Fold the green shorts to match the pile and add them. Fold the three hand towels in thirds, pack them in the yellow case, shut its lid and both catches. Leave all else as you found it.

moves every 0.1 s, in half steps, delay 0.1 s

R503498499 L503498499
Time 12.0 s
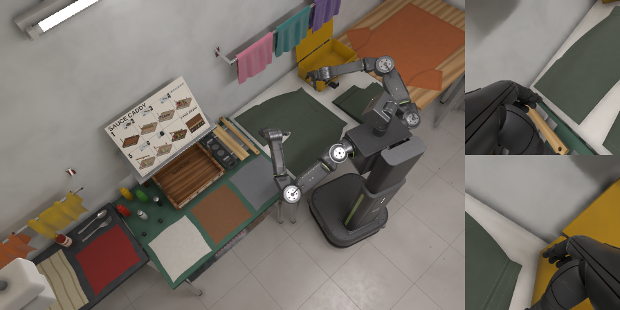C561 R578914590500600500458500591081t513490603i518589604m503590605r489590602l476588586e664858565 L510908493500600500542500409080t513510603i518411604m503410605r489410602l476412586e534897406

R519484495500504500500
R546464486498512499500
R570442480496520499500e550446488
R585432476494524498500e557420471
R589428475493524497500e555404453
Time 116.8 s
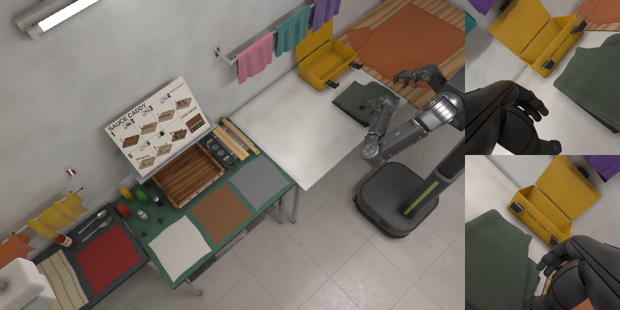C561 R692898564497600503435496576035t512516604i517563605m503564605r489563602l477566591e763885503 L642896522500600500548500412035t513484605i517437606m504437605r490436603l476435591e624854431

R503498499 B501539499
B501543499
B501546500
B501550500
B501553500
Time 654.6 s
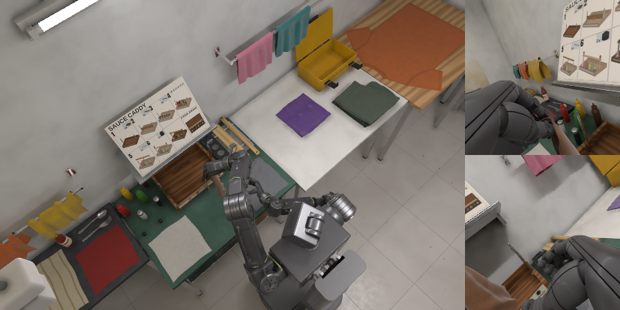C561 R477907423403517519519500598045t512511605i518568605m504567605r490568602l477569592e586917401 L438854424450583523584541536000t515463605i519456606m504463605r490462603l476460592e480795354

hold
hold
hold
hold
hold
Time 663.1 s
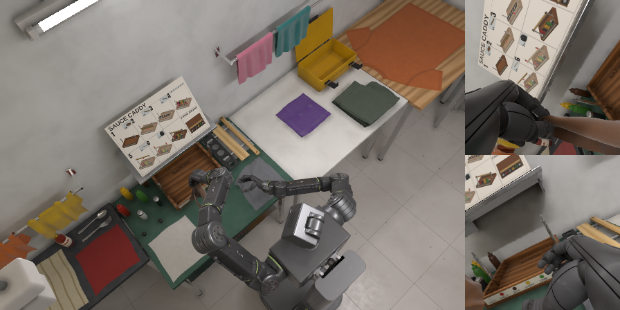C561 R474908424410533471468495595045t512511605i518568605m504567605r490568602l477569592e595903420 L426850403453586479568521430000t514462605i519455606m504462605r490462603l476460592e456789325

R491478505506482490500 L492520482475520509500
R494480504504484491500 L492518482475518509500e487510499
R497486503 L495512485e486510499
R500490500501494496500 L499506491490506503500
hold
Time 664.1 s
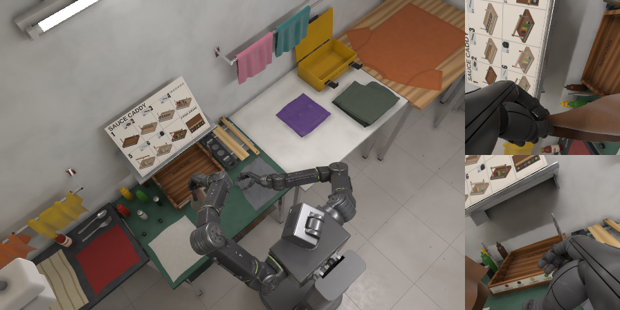C561 R473904425416540463457495590045t512511605i518568605m504567605r490568602l477569592e594893429 L425854400445578471558511419000t514462605i519455606m504462605r490462603l476460592e455790324

hold
hold
hold
hold
hold
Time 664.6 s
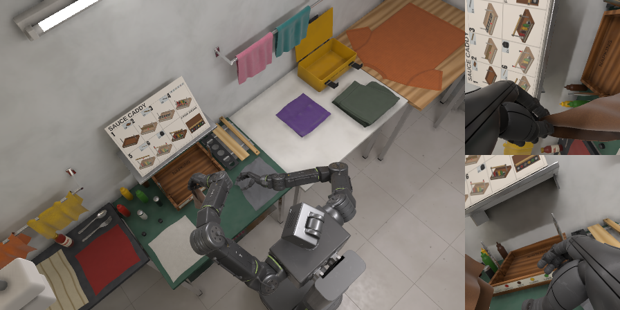C561 R473904425416540463457495590045t512511605i518568605m504567605r490568602l477569592e594893429 L425854400445578471558511419000t514462605i519455606m504462605r490462603l476460592e455790324

hold
hold
hold
hold
hold
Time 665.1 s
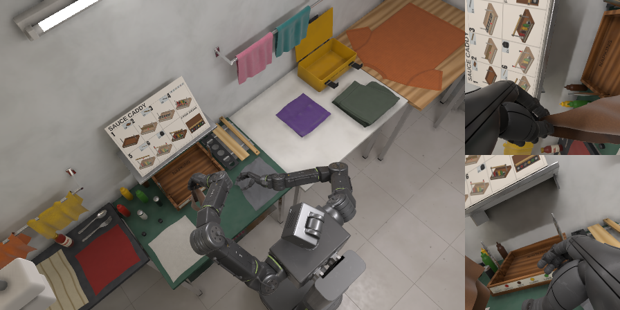C561 R473904425416540463457495590045t512511605i518568605m504567605r490568602l477569592e594893429 L425854400445578471558511419000t514462605i519455606m504462605r490462603l476460592e455790324

hold
hold
hold
hold
hold
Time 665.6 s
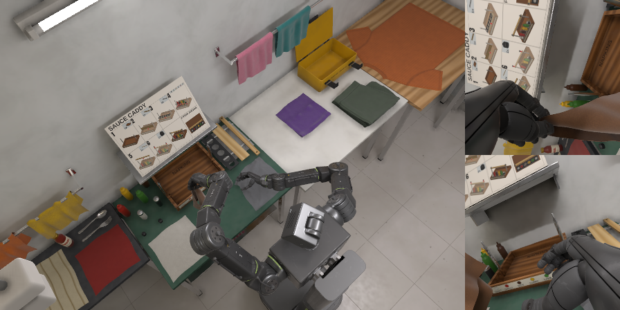C561 R473904425416540463457495590045t512511605i518568605m504567605r490568602l477569592e594893429 L425854400445578471558511419000t514462605i519455606m504462605r490462603l476460592e455790324

hold
hold
hold
hold
hold
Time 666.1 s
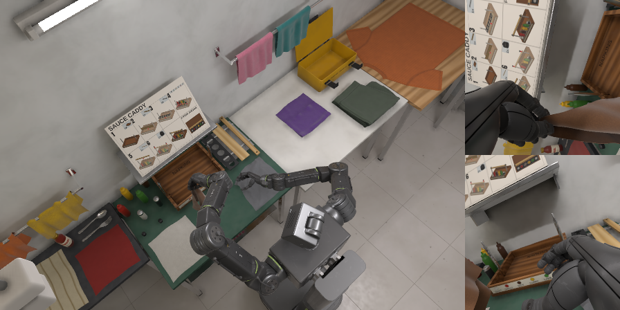C561 R473904425416540463457495590045t512511605i518568605m504567605r490568602l477569592e594893429 L425854400445578471558511419000t514462605i519455606m504462605r490462603l476460592e455790324

hold
hold
hold
hold
hold
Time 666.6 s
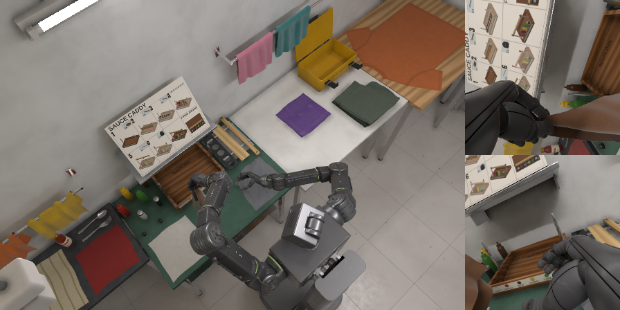C561 R473904425416540463457495590045t512511605i518568605m504567605r490568602l477569592e594893429 L425854400445578471558511419000t514462605i519455606m504462605r490462603l476460592e455790324

hold
hold
hold
hold
hold
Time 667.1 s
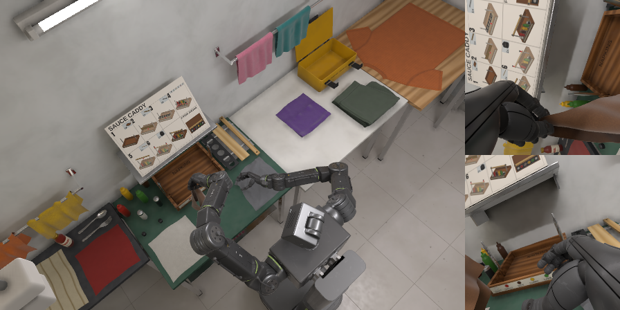C561 R473904425416540463457495590045t512511605i518568605m504567605r490568602l477569592e594893429 L425854400445578471558511419000t514462605i519455606m504462605r490462603l476460592e455790324

hold
hold
hold
hold
hold
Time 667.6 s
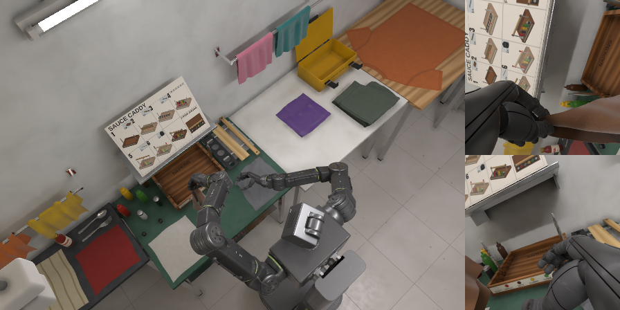C561 R473904425416540463457495590045t512511605i518568605m504567605r490568602l477569592e594893429 L425854400445578471558511419000t514462605i519455606m504462605r490462603l476460592e455790324

hold
hold
hold
hold
hold
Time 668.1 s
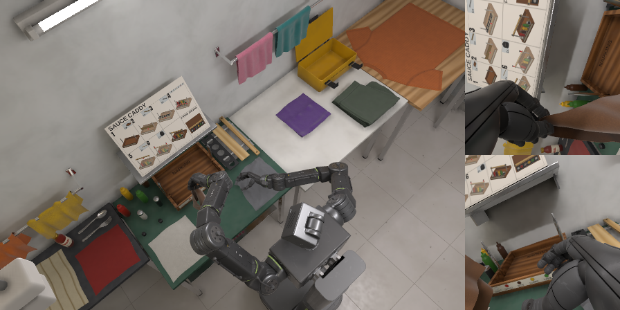C561 R473904425416540463457495590045t512511605i518568605m504567605r490568602l477569592e594893429 L425854400445578471558511419000t514462605i519455606m504462605r490462603l476460592e455790324

hold
hold
hold
hold
hold
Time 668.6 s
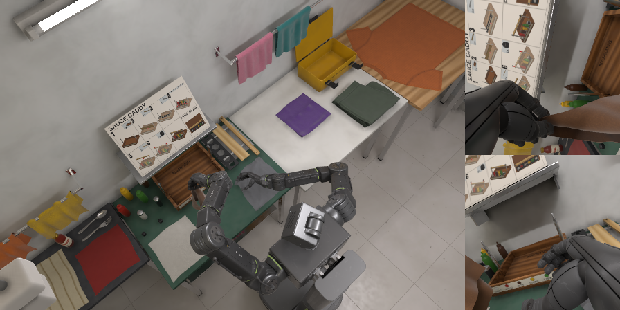C561 R473904425416540463457495590045t512511605i518568605m504567605r490568602l477569592e594893429 L425854400445578471558511419000t514462605i519455606m504462605r490462603l476460592e455790324

hold
hold
hold
hold
hold
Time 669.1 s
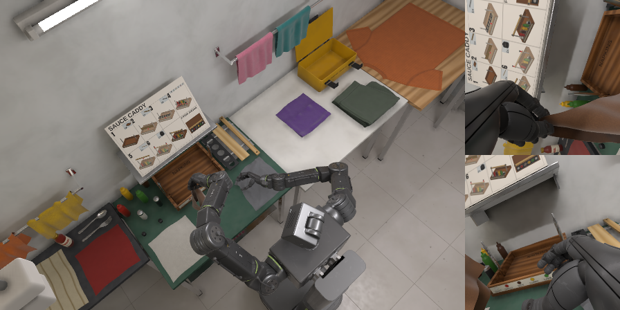C561 R473904425416540463457495590045t512511605i518568605m504567605r490568602l477569592e594893429 L425854400445578471558511419000t514462605i519455606m504462605r490462603l476460592e455790324

hold
hold
hold
hold
hold
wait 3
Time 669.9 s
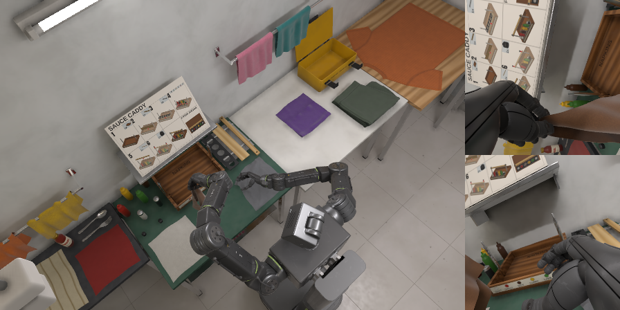C561 R473904425416540463457495590045t512511605i518568605m504567605r490568602l477569592e594893429 L425854400445578471558511419000t514462605i519455606m504462605r490462603l476460592e455790324

hold
hold
hold
hold
hold
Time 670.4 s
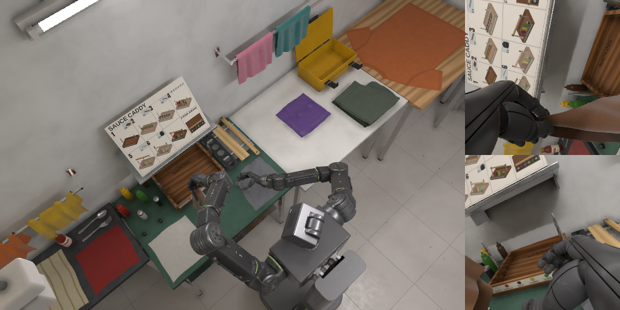C561 R473904425416540463457495590045t512511605i518568605m504567605r490568602l477569592e594893429 L425854400445578471558511419000t514462605i519455606m504462605r490462603l476460592e455790324

hold
hold
hold
hold
hold
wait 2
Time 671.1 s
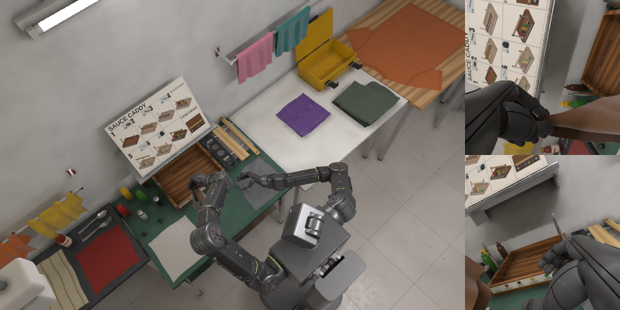C561 R473904425416540463457495590045t512511605i518568605m504567605r490568602l477569592e594893429 L425854400445578471558511419000t514462605i519455606m504462605r490462603l476460592e455790324

hold
hold
hold
hold
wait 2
R490498498499496502500t500502500i500499500m500499500r500499500l500499500 L503498497500510500500
